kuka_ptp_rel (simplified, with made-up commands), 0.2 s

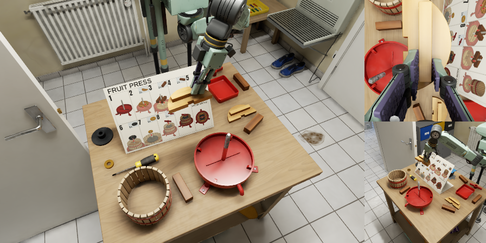R joints -15 118 69 50 -115 -108 38, 780 -210 360, 1 -34 -94, -100 -5 0, 18. Torso joints 589. Base. Camera 1252 -422 857, -58 19 -80, 36 93 -4

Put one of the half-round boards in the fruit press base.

PTP_REL {A1 -2.65, A2 -2.31, A3 -0.65, A4 3.71, A5 0.61, A6 1.38, A7 -0.10}
GRIP(10.2)
